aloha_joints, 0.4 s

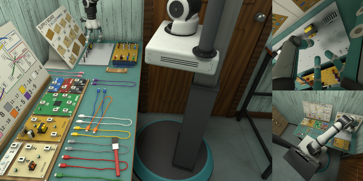R joints 22 58 75 0 47 138, 656 -239 859, -1 0 -100, -94 -35 1, 39, tips 0 -28 146, 113 -37 129, 16 22 147, -16 22 147, -112 -37 129. Torso joints 742. Base. Camera -31 914 1461, 24 -74 -62, -95 -32 1
[0.382, 1.021, 1.303, -0.002, 0.825, 2.407, 0.25, 0.000, -0.028, 0.146, 0.113, -0.037, 0.129, 0.016, 0.022, 0.147, -0.016, 0.022, 0.147, -0.112, -0.037, 0.129, 0.742, 0.000, 0.000, 0.000]

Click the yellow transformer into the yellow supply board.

[0.349, 1.139, 1.119, -0.002, 0.884, 2.508, 0.25, 0.000, -0.028, 0.146, 0.113, -0.037, 0.129, 0.016, 0.022, 0.146, -0.016, 0.022, 0.146, -0.112, -0.036, 0.130, 0.742, 0.000, 0.000, 0.000]
